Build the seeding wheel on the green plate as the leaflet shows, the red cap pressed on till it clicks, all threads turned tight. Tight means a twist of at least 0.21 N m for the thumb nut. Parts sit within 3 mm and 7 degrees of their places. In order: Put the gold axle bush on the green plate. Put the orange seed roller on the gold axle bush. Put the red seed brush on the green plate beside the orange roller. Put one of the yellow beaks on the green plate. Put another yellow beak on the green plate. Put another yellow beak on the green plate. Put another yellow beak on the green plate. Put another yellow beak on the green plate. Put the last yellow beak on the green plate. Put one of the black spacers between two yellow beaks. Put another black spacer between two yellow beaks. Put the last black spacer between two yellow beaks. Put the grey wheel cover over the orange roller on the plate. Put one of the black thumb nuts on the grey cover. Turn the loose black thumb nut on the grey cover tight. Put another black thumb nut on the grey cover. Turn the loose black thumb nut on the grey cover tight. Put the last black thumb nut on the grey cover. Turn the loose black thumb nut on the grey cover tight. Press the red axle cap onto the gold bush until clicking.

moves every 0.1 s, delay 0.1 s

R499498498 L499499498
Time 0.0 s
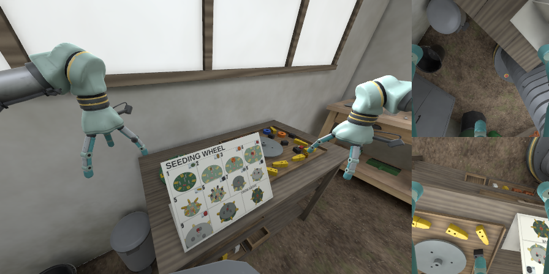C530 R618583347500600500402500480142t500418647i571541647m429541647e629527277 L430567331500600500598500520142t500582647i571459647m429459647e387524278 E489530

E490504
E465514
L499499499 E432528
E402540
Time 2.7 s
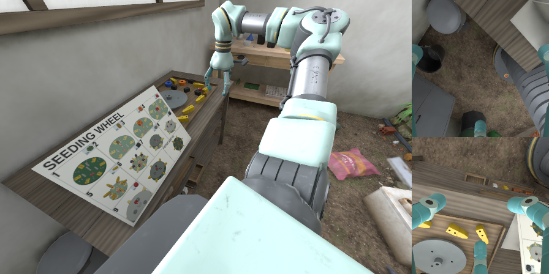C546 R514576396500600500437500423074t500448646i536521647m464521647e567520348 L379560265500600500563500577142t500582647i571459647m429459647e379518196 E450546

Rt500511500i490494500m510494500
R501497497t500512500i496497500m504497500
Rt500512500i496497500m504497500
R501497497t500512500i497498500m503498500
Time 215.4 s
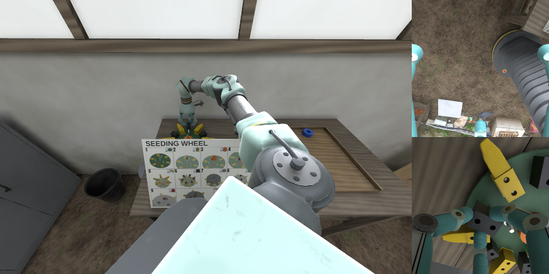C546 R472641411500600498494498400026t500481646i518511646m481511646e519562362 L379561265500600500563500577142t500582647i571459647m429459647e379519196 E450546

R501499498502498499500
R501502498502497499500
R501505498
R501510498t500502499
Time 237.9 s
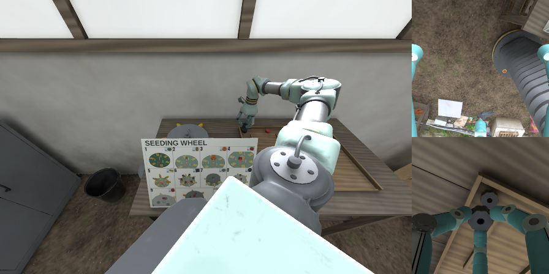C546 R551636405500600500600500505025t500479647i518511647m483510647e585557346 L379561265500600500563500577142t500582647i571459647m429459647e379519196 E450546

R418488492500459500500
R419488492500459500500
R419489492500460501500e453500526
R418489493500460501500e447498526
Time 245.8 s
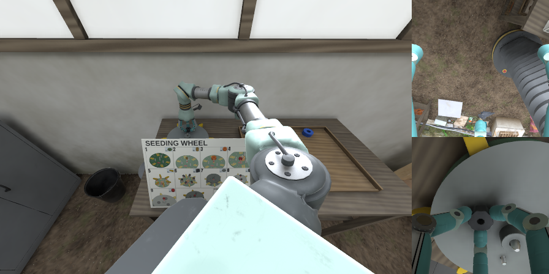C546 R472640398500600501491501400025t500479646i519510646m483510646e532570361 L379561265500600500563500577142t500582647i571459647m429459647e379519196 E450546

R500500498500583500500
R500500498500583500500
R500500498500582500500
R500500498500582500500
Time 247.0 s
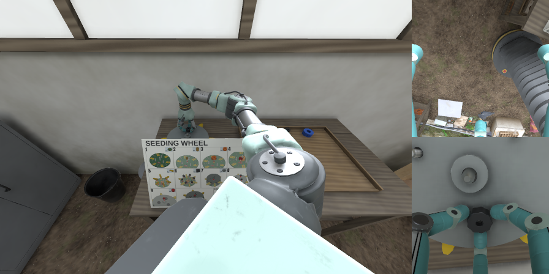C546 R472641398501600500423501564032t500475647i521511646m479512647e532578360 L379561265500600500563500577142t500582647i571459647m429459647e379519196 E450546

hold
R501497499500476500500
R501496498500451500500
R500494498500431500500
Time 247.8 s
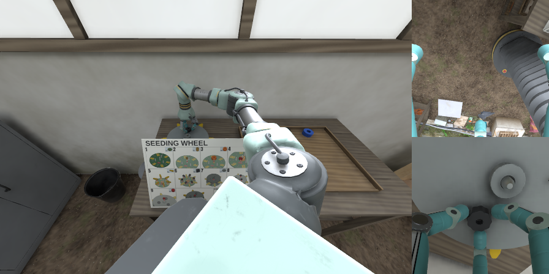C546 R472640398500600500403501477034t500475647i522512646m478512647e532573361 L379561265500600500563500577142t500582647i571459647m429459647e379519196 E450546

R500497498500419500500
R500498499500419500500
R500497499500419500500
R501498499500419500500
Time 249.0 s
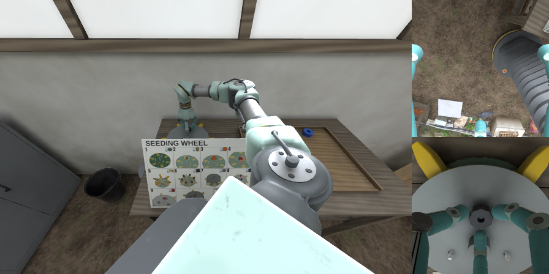C546 R472639398500600500597500475034t500475647i522512646m478513647e532564362 L379561265500600500563500577142t500582647i571459647m429459647e379519196 E450546

R500497498500419500500
R501498498500419500500
R500497498500419500500
R500498499500419500500
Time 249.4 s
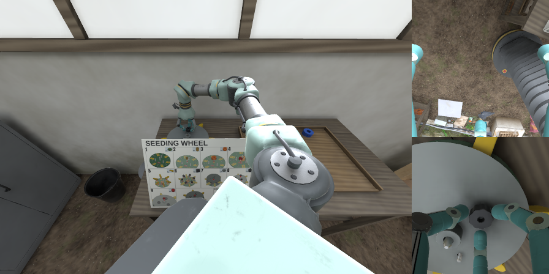C546 R472639398500600500581500559034t500475647i522512646m478513647e531562362 L379561265500600500563500577142t500582647i571459647m429459647e379519196 E450546

R500499499500419500500t500505500i497498500m504498500
R500500499500419500500i496498500
R500501498500427500500t500505500i496498500m504497500
R500500498500469500500t500501500i496498500m501500500
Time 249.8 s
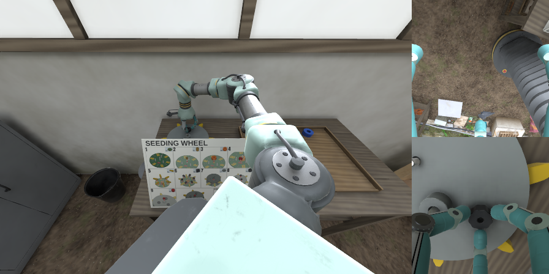C546 R472639398500600500517500599029t500478647i520511647m480512647e531561363 L379561265500600500563500577142t500582647i571459647m429459647e379519196 E450546

R501500498500516500500t500502499i499499499m503499499
R500499499500555500500t500505498i495496497m507497497
R501499499500573500500t500508496i491494495m511494495
R501499498500580500500t500507497i492496497m508494496
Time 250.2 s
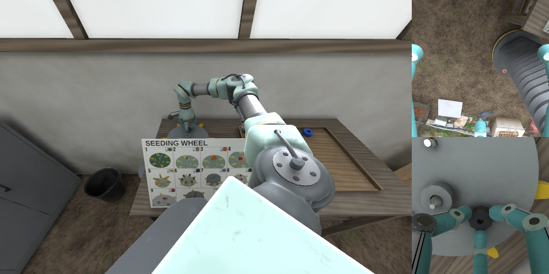C546 R472640398500600500518500598026t500479647i519510646m481512647e531561363 L379561265500600500563500577142t500582647i571459647m429459647e379519196 E450546

R501498498500581500500i492497497
R500498498500582500500i491497496m508494496
R500498498500582500500t500508497i489496496m509493496
R501498498500582500500t500509497i488495495m510492495
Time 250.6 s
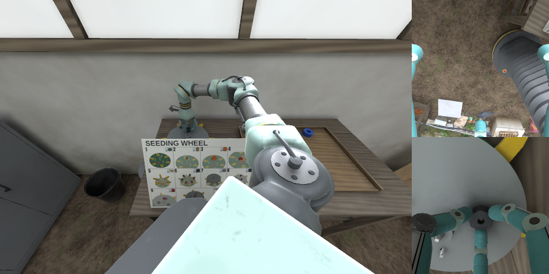C546 R472640398500600499587501548025t500480646i519510646m482511646e531563362 L379561265500600500563500577142t500582647i571459647m429459647e379519196 E450546

R501498498500582500500
R501498498500582500500
R500498497500583500500i488496495
R500498497500583500500
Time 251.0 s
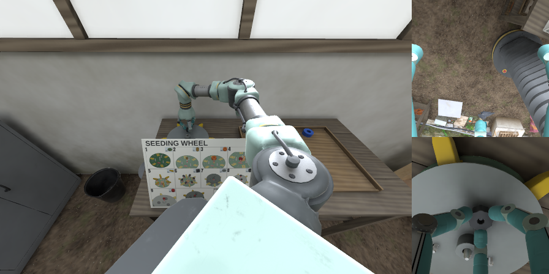C546 R472640398499600500593501462025t500480647i518510646m482511646e532566362 L379561265500600500563500577142t500582647i571459647m429459647e379519196 E450546

R500499497500582500500
R500499497500582500500
R500499497500582499500
R500498497500582499500
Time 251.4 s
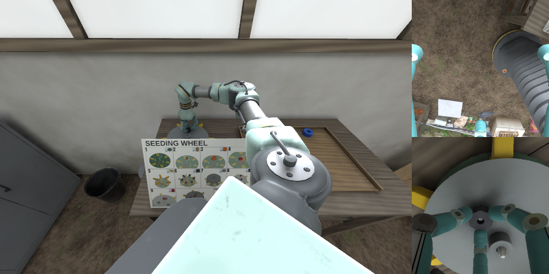C546 R472640398499600500528501404025t500480647i518510646m482511646e533568362 L379561265500600500563500577142t500582647i571459647m429459647e379519196 E450546

R499498497500582500500
R499498497500582500500
R499499497500582500500
R499499498500583500500
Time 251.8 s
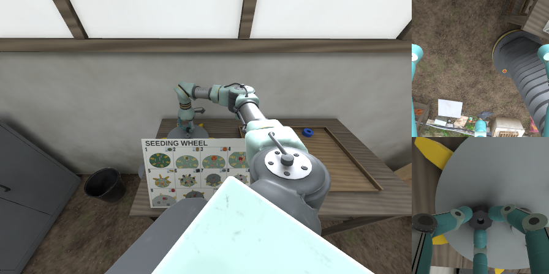C546 R472640398500600501443501418025t500480647i518510646m481510646e532571361 L379561265500600500563500577142t500582647i571459647m429459647e379519196 E450546

R499499498500583500500
R499498498500582500500
R499498498500582500500t500507497i492497497m507494497
R499499498501582500500t500502499i497499499m503498499
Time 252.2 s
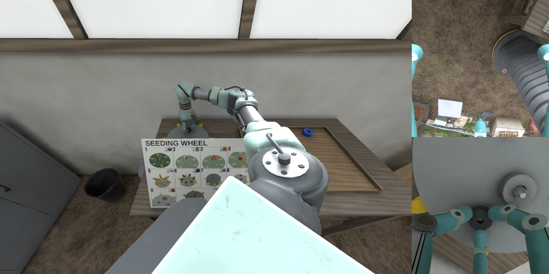C546 R472640398501600500400501494025t500480647i518510646m481510646e532574361 L379561265500600500563500577142t500582647i571459647m429459647e379519196 E450546

R500499498501578500500t500499500i501500500m500501500
R500499498501557500500t500498500i502501500m498501500
R500499498500533500500t500497500i503502500m497502500
hold
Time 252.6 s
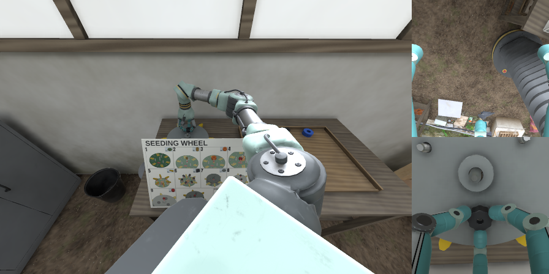C546 R472640398501600500424501565029t500477647i519510646m480512647e532577360 L379561265500600500563500577142t500582647i571459647m429459647e379519196 E450546

R501498499
Rt500498500
hold
Ri501501501
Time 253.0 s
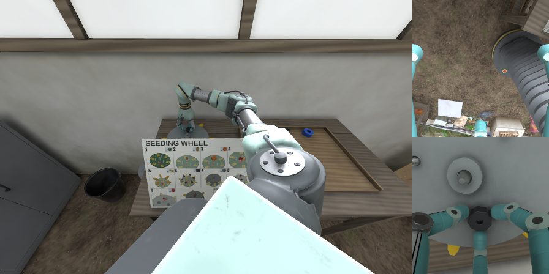C546 R472640398501600500429501571034t500474647i521511646m478513647e532577360 L379561265500600500563500577142t500582647i571459647m429459647e379519196 E450546

hold
R500498498500487500500
R500497498500463500500i500501500
R500496499500440500500
R501494499500426501500
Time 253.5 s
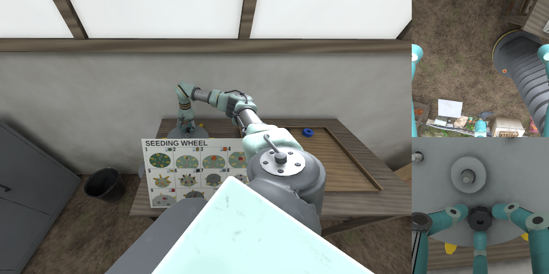C546 R472640398501600500416501554035t500474647i522513647m478513647e532576360 L379561265500600500563500577142t500582647i571459647m429459647e379519196 E450546

R501495499500421501500
R501496498500419500500
R500498498500418500500
R500498498500418500500
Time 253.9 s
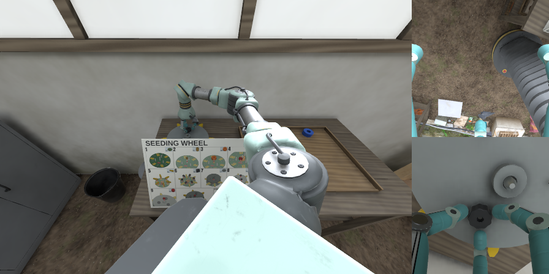C546 R472639398500600500404500472035t500474647i522513647m478513647e532572361 L379561265500600500563500577142t500582647i571459647m429459647e379519196 E450546

R500498499500418500500
R500498499500418500500
R501498498500418500500
R501498499500418500500
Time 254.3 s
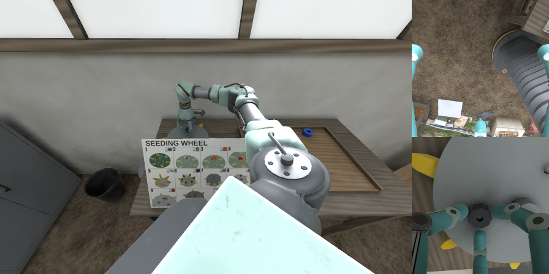C546 R472639398500600500462500408035t500474647i522513647m478513647e532569362 L379561265500600500563500577142t500582647i571459647m429459647e379519196 E450546

R501498499500418500500
R500498499500418500500
R500498498500418500500
R500498498500418500500
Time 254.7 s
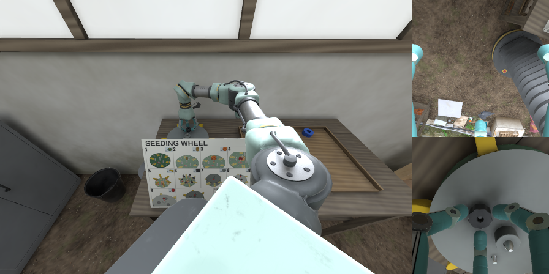C546 R472639398500600500548500412035t500474647i522513647m478513647e532566362 L379561265500600500563500577142t500582647i571459647m429459647e379519196 E450546

R500498498500418500500
R501498499500418500500
R501498498500418500500
R500498499500418500500
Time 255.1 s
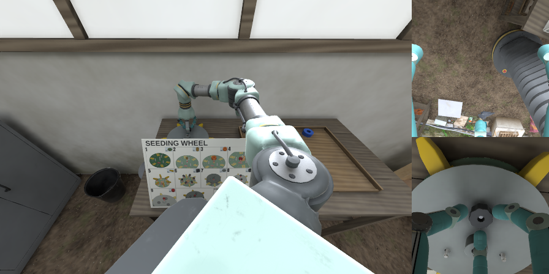C546 R472639398500600500598500483035t500474647i522513647m478513647e532564362 L379561265500600500563500577142t500582647i571459647m429459647e379519196 E450546

R500498498500418500500
R500498498499418500500
R500498498499418500500
R500500498500418500500
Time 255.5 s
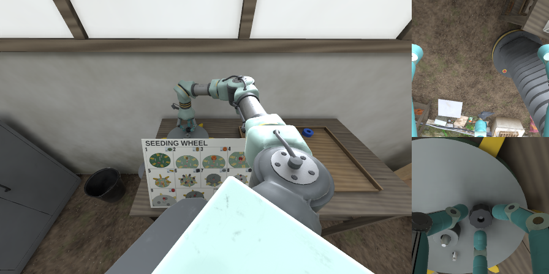C546 R472639398500600500575500566035t500474647i522513647m478513647e531562362 L379561265500600500563500577142t500582647i571459647m429459647e379519196 E450546

R501500499500418500500t500506500i495497500m505497500
R501501499500418500500
R500501499500444500500t500506500i495497500m505497500
R500500498500492500500t500502499i499499499m502499499
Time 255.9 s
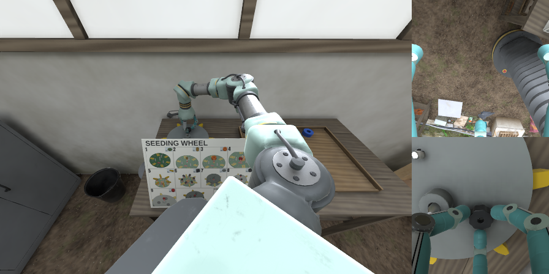C546 R472640398500600500496500600028t500478647i519511647m481511647e530560363 L379561265500600500563500577142t500582647i571459647m429459647e379519196 E450546

R500499498500537500500t500505497i495496497m505498497
R500499498500566500500t500508496i491494495m510496495
R500499498500577500500t500507497i491495496m508495496
R500498498500581500500
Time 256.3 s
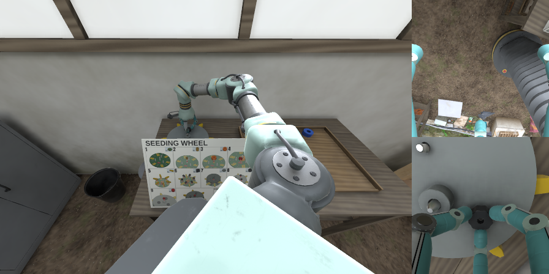C546 R472640398500600499529501596025t500480646i518510646m482511646e530562362 L379561265500600500563500577142t500582647i571459647m429459647e379519196 E450546

R500498498500582500500i490495496m508494496
R500498498501582500500t500508497i489494495m509493496
R501498498501582500500i488494495m510492495
R501498498501582500500
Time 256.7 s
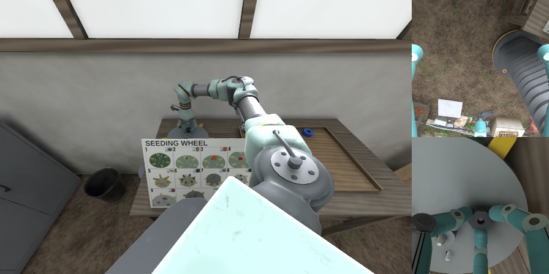C546 R472640398500600500592500538025t500480646i518510646m482511646e531564362 L379561265500600500563500577142t500582647i571459647m429459647e379519196 E450546

R501498498500582500500t500508497
R500499498500582500500
R500498498500582500500
R500498498500583500500
